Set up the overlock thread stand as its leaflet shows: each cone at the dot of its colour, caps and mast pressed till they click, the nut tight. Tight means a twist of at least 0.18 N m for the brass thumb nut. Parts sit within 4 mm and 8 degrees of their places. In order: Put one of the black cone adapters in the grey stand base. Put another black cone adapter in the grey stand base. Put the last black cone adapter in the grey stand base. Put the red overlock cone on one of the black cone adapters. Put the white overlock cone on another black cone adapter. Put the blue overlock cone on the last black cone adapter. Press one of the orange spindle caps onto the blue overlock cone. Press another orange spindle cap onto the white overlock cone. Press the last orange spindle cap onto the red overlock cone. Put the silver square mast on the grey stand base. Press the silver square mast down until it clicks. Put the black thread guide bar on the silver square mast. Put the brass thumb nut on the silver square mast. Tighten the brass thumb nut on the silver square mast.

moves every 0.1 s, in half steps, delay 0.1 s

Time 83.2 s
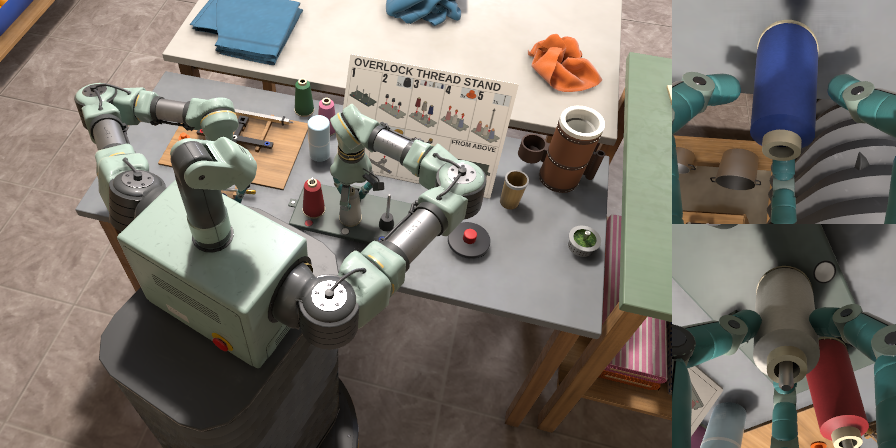C554 R505806496500600500403500478037t500475646i524514646m477514646e556742448 L426810494490597476594517529066t500541647i536480646m465479646e362756518

Rt500516494i478489490m520488490 Lt500496500i497501500m503502500
Rt500505498i492496497m508496497 Lt500495500i496502501m504503500
Rt500499500i501500500m500501500 Lt500495500
Rt500498500i502501500m499501500 Lt500495500i496502500m504503500
Rt500497500i503501500m498502500 Lt500495500i495503500m504502500
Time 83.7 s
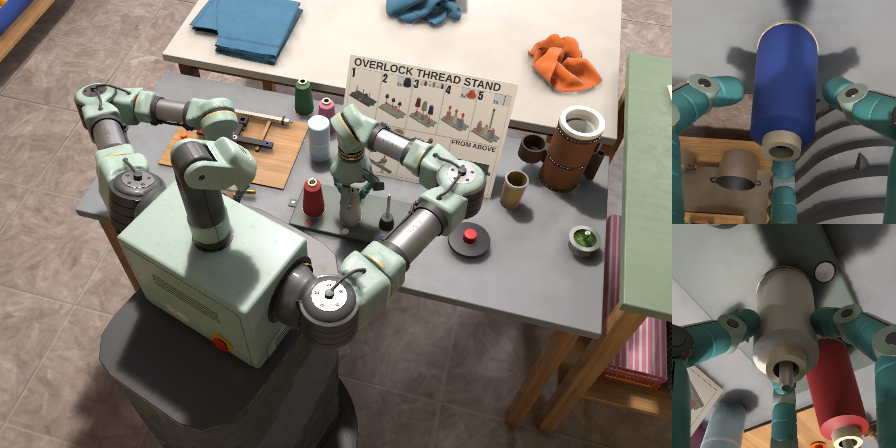C554 R505806496500600500403500478040t500473647i525514647m476514647e556742448 L426810494490597476594517529058t500537647i533481647m468482647e362756518

Rt500497500i503502500m497502500 Lt500495500i495503500m504502500
Rt500488500i510506500m490506500 Lt500495500i495502500m504502500
Rt500488500m490505500 Lt500495500i495503500m504502500
Lt500495500i495503500m504502500
Lt500500499i498501500m504502500
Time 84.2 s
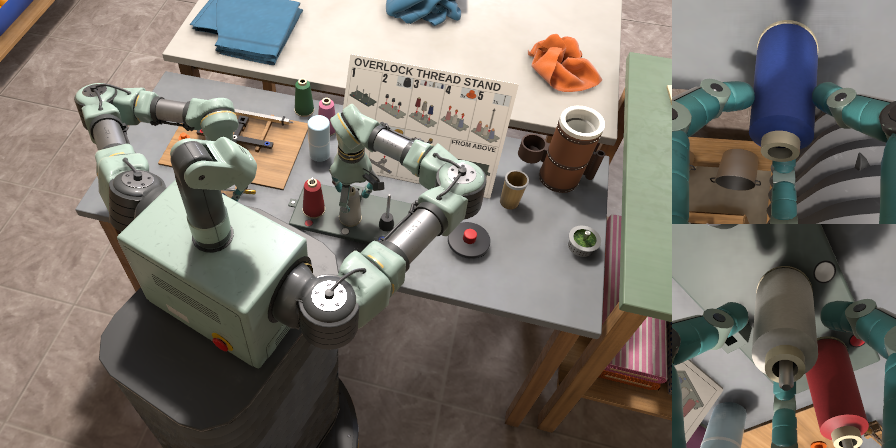C554 R505806496500600500403500478060t500462647i533519647m467520647e556742448 L426810494490597476594517529044t500529647i526485647m473485646e362756518

Lt500501499i500500499m504502500
L499498498t500494498i493504497m505503498
Lt500485496i483510493m514508494
Lt500477492i474515487m523513488
L501494497t500477490i472517485m525515486
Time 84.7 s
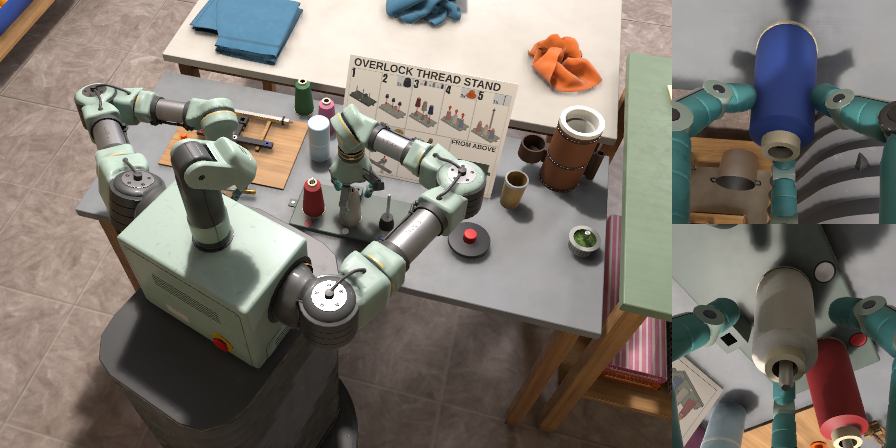C554 R505806496500600500403500478067t500459647i536521647m464521647e556742448 L426810494490597476594517529040t500528646i525485646m477487646e362756518

R501500497 L503476498t500481492i476516487m522513488
L511456495t500485494i481514491m517510492
L539432495
R501496497 L569418493
R501478497 L597414495t500482493i478516489m520511490
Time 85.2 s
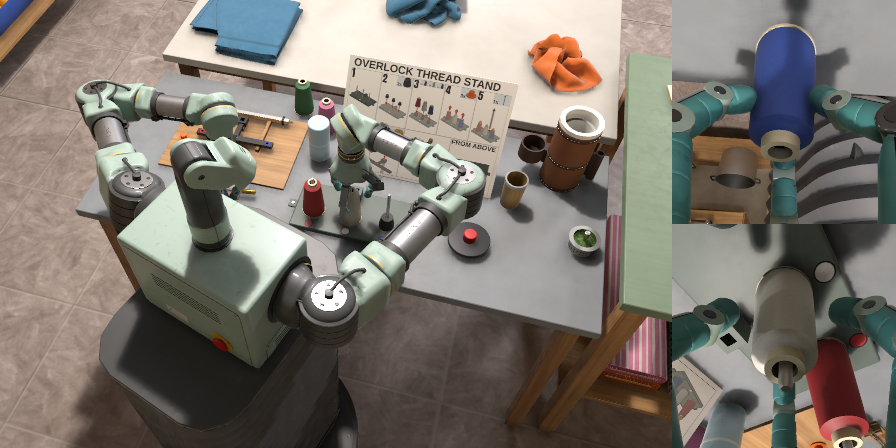C554 R505807496500600500403500478067t500459647i536521647m464521647e556742448 L427805494490597476594517529038t500527646i524485646m477487646e364754520

R502454496 L612418492t500480491i476517486m522512488
R507418496 L621422492t500478490i473518484m525514486
R517396494501498502500 L623424491
R550396486501498506500 L621424492m524514487
R587412478503496510500 L620426490
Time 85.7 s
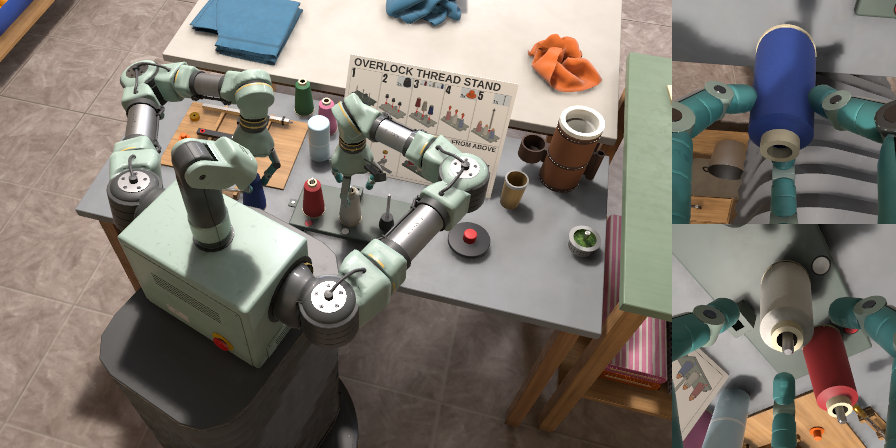C554 R506796496500600500403500477067t500459647i536521647m464521647e557735447 L450788493490597476594517529038t500527646i524485646m478487646e392747529

R616430472505496511500 L623428491
R628440469506494513500 L628434490
R629442470506494513500 L630446491
R629444470506496513500 L633460492e626464473
R628444471506496510500 L635474491i474519485
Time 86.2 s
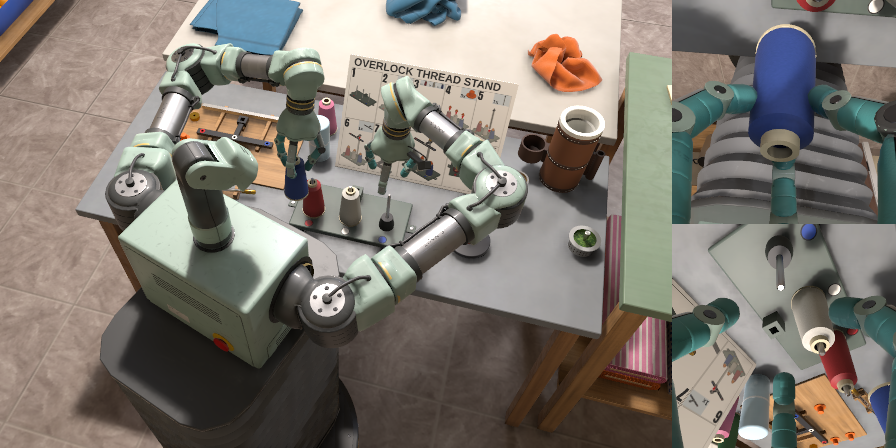C554 R528781491492600503404493474067t500459647i536521647m464521647e570727430 L477774492489597476594517529038t500527646i524485646m478487646e419736528

R627444470506496510500 L637484491
R627444470506494510500 L639490490
R627442470507496512500 L639494493
R625442471507496512500 L634500493
R625444471507496512500 L625504494501500497500
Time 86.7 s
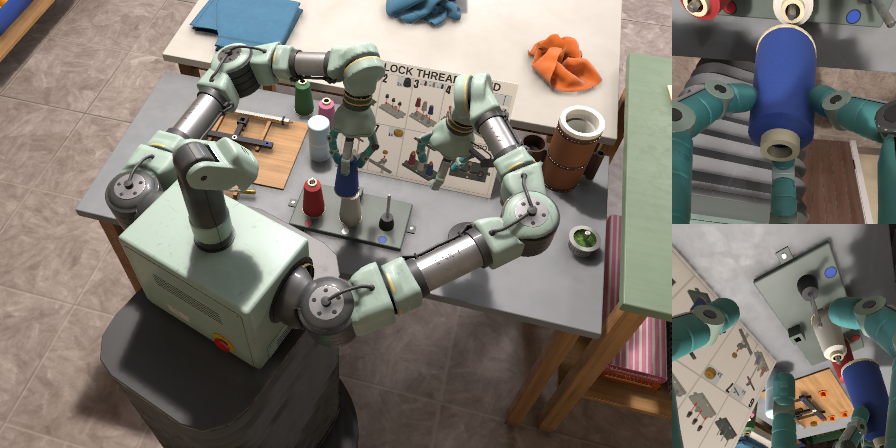C554 R556769485483598507406486470067t500459647i536521647m464521647e579722412 L506771490489596476594518529038t500527646i524486646m478487645e446729519

R622446473506494510500 L602504494
R614448475506494510500 L575502496
R592456479504496507500 L539502499
R565466484503498505500 L514500501
R534478491
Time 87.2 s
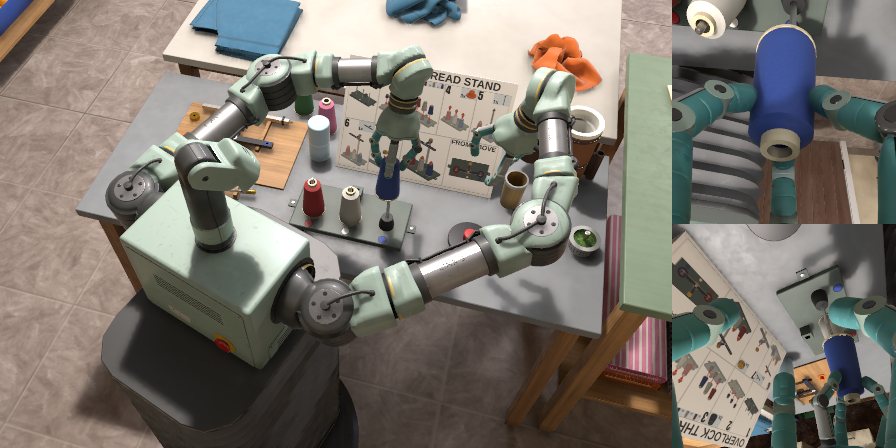C554 R581758479474596511408479466067t500459647i536521647m464521647e579717406 L528772489489596476594517529038t500527646i524486646m478487645e464726505

hold
hold
hold
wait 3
R493498500 L495496499
hold
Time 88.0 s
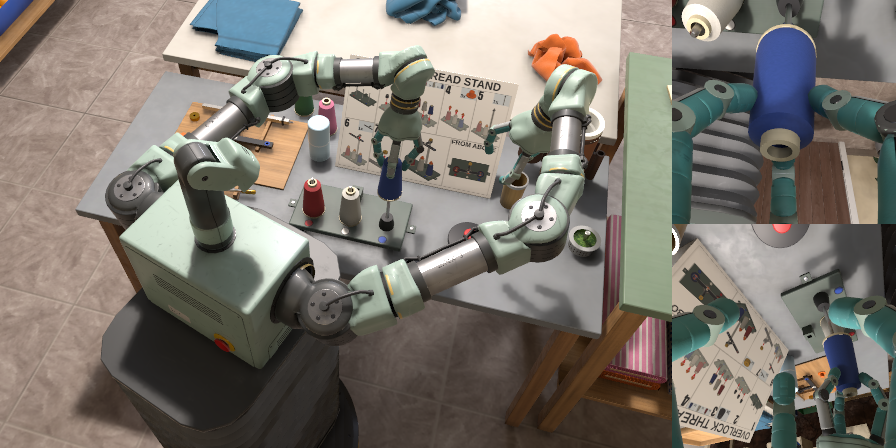C554 R586756478473596512409478466067t500459647i536521647m464521647e579715406 L528772489490597476594517529038t500527646i524486646m478487645e464726505

R493498500
hold
L496498500
hold
L496502500
L496516498503500498500
L496534498506500499500
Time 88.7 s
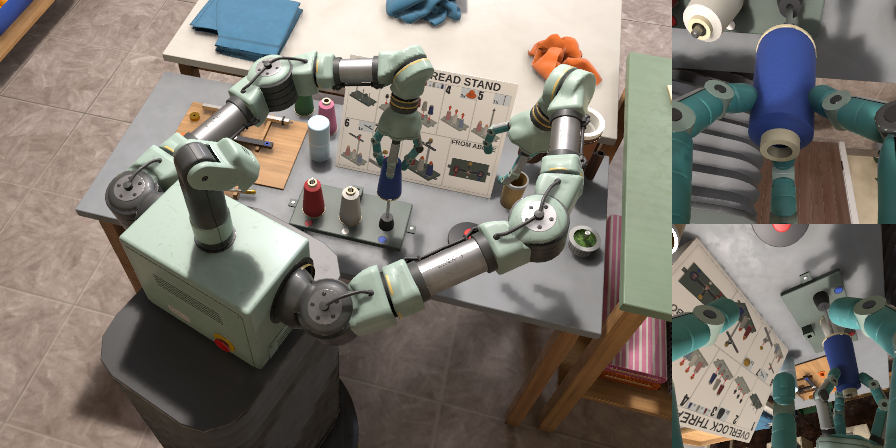C554 R586756479473596512409478466067t500459647i536521647m464521647e579715406 L528772490490597476594517529038t500527646i524486646m478487645e464726505

L498552497506500499500e502542503
L496564498506500499500t501478490i474519484m522514488e505552504
L496574498e505560504
L496582498e502562503
L497584499502500499500e500564500
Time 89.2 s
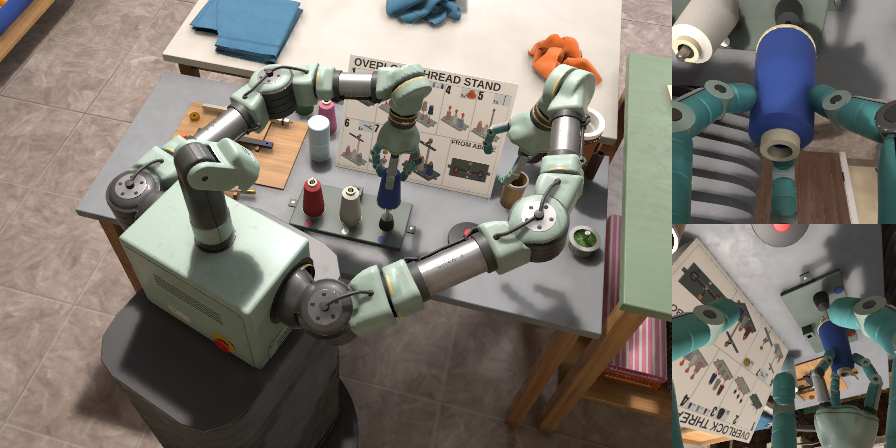C554 R586756479473596512409478466067t500459647i536521647m464521647e579715406 L528783489491598480594515529038t500527646i524486646m478487646e463734507

L496580498
L496564498
L497548499
L497538499
L497534499
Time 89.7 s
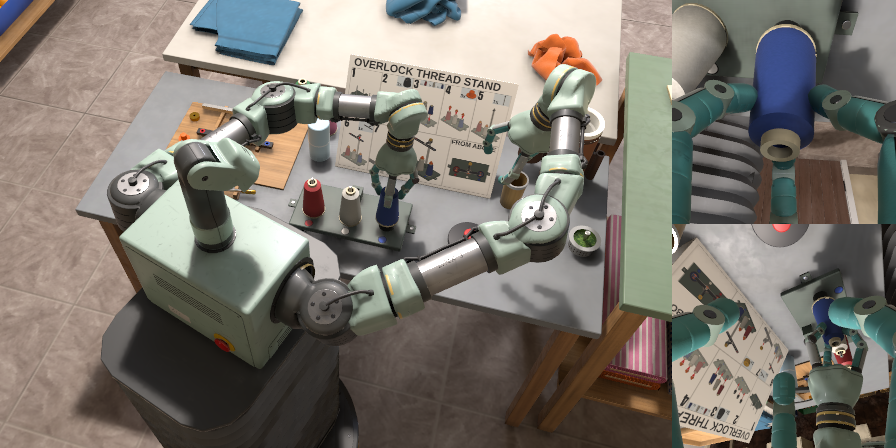C554 R586756479473596512409478466067t500459647i536521647m464521647e579715406 L528799489491598481594514529038t500527646i524486646m478487646e463745507

L496532498
L496528498
hold
hold
hold
